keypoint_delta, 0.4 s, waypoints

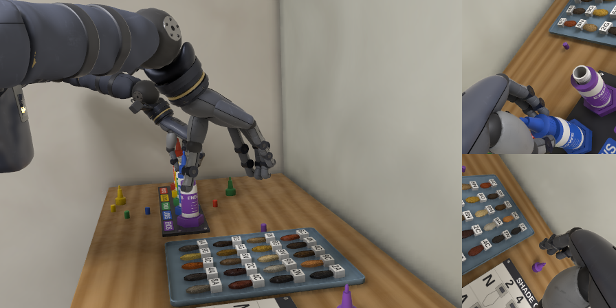R -20 158 684, 0 100 0, 81 0 59, 96, tips 15 -12 123, 21 106 124, 4 106 125, -13 107 122, -28 104 102. L -135 258 1259, 0 100 0, -96 0 27, 23, tips 16 -27 124, 23 -64 125, 6 -65 125, -10 -42 56, -22 -41 51. Base. Camera 395, -1 18 98, 100 5 0

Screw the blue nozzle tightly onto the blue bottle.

R500500500 L502501501520500509477500492t501480494i499510497m500510496r500499499l500500500 B500500500
